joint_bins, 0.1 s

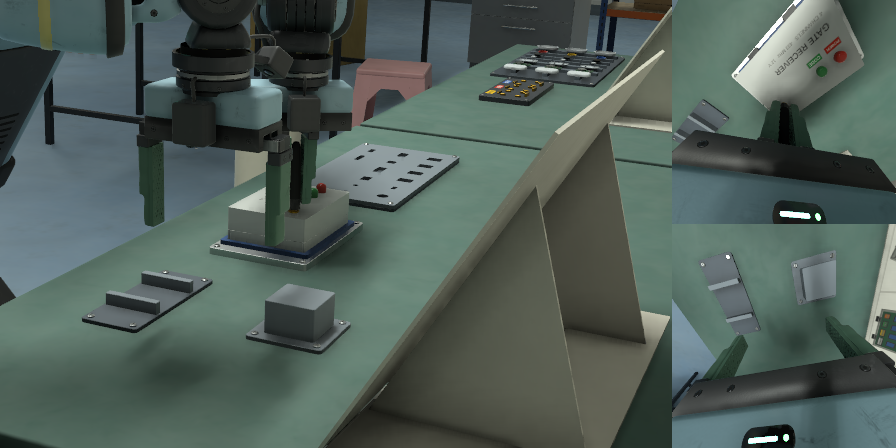R joints 132 40 -96 79 -83 91 -55, 610 -275 109, 1 0 -100, 100 5 1, 110. L joints 126 1 -93 65 -85 89 -168, 570 -37 73, 0 0 -100, 79 62 0, 13. Torso joints 331. Base. Camera 1104 -1095 412, -39 87 -30, 90 43 5

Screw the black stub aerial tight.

128 128 128 128 128 128 128 255 128 128 128 128 128 128 128 64 128 128 128 128
